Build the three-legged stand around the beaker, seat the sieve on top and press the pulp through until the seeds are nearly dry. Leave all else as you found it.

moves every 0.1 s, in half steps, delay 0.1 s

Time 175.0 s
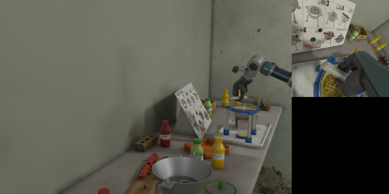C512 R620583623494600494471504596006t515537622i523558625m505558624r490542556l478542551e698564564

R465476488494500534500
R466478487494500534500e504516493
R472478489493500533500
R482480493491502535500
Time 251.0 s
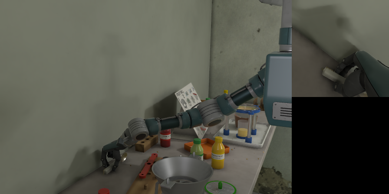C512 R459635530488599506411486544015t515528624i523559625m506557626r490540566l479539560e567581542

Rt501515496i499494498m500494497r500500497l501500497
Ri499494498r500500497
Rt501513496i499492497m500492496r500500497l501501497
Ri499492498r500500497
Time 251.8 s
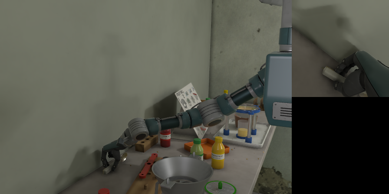C512 R459635530488599506411486544011t515531624i524557625m506557625r490540560l479540554e567581542

R504496498495500490500r500501498l500501498
R508492497490502481500
R508488494488500477500
R509490492488500474500r499501499l500501499e469462489
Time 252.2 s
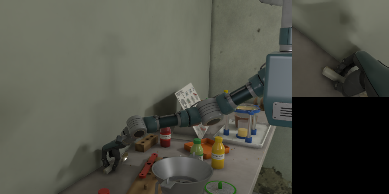C512 R460634530497600501411497545011t515531624i524557625m506557625r490541557l478541552e564578541

R509492492487500473500e465452488
R510496495487500473500e464452480
R509500492487500473500r500502499e462452467
R508502494488500474500e461452456
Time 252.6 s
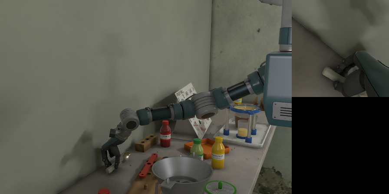C512 R463633528517598491412520544011t515531624i524557625m506557625r490541556l478542551e557568537

R507502495491500479500e467460453
R505500497493500486500e471466451
R501498498494500489500
R507498498495500490500e466446405
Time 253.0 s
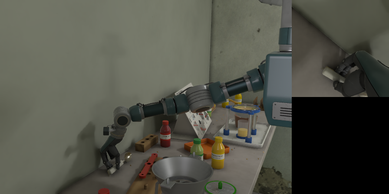C512 R464634527530594485416534542011t515531624i524557625m506557625r490543556l478542551e552562530

R514500493
R513500500501502498500
hold
R507498504
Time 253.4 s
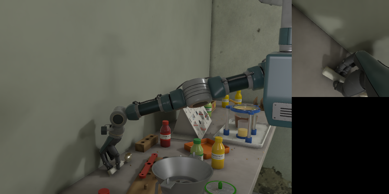C512 R465634526535592483417539541011t515531624i524557625m506557625r490543556l478542551e547554516

hold
hold
hold
Rt500508498i499496499m500496498e501508520
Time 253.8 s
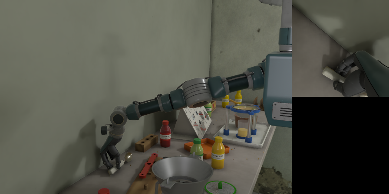C512 R465635527535592483418539541011t515531624i524557625m506557625r490543556l478542551e547554516

Rt500501500i500499500m500499500e507516532
R506498500500500500500t500499500i500501500m500501500e508518531
Rt500499500i500502500m500502500e508518525
Rt500498500i500503500m500502500
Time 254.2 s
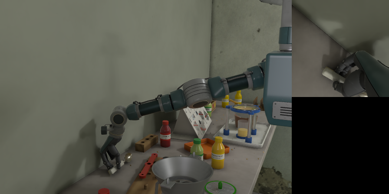C512 R465634526535592483418539541014t515529625i524558626m506558626r490543556l478542551e548556520

Rt500498500i500503500m500502500
Rt500493500i500510500m500510500r500499502l500499501
Rt500490500i500513500m500513500r500498506l501498505
Rt500493500r500499505l500499504
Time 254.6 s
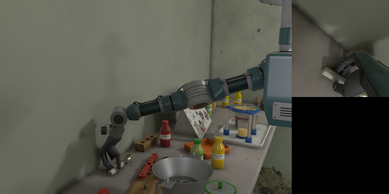C512 R465634527535592483418539541026t515524624i524565625m506565626r490542557l478541551e549557521

Rt500498500i500508500m500506500r500499503l501498504
Ri500506500m500504500r500500502l501498503
Ri500506501r500500502l501499503
Ri501506501m500503500r500500502
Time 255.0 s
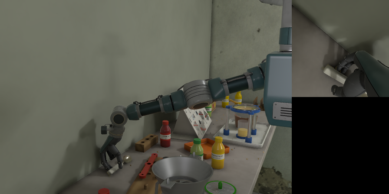C512 R465634526535592483418539541037t515520624i523571625m506572625r490541562l479538557e549557521

R506498500m500503500r500500502
R506498500i501506501r500500502l500500502
R506496500i501506501m500501500r500500502
Rm500499500
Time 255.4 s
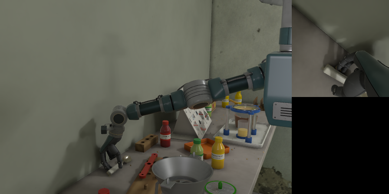C512 R465634527535592483418539541039t515520624i524573625m506575625r490541564l479539559e549557522

R506496500m500498500r500499501
R505490497
R505476497
R507458498502500501500i500498499e512498560
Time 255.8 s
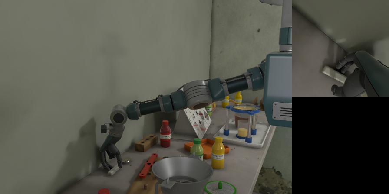C512 R465633526535592483418539541040t515520624i524577626m506574625r490540566l479539560e549557524

R511442496502500504500i499496499e514482578
R517436493503500508500e520478584
R522434490507500517500e526482586
R526434485510500522500i500499500e530486579
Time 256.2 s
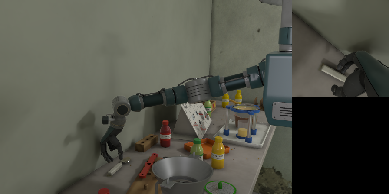C512 R466620526530594485416533543038t515520624i524574625m506573625r490540566l479539560e555555546

R528432482512500523500e528480566
R527432481510498522500
R522442484508498518500
R513460488507500514500
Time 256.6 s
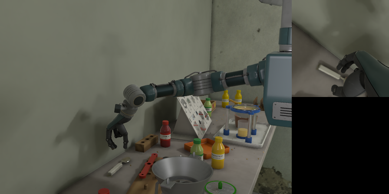C512 R471606524513599494411514544038t515520625i524573625m506573625r490540566l479539560e561551558

R507478492505500507500
hold
hold
hold
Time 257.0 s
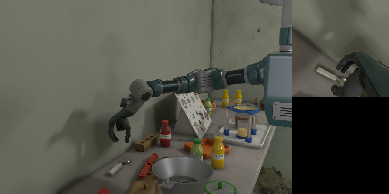C512 R472602523508600497411509545038t515520625i524573625m506573625r490540566l479539560e561550559

hold
hold
hold
hold
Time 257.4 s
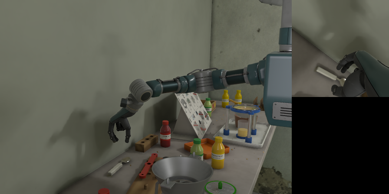C512 R472602523508600496411509545038t515520625i524573625m506573625r490540566l479539560e561550559

hold
hold
hold
hold
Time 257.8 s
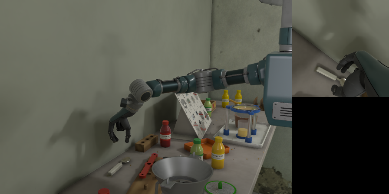C512 R472602523508600496411509545038t515520625i524573625m506573625r490540566l479539560e561550559

hold
hold
hold
hold
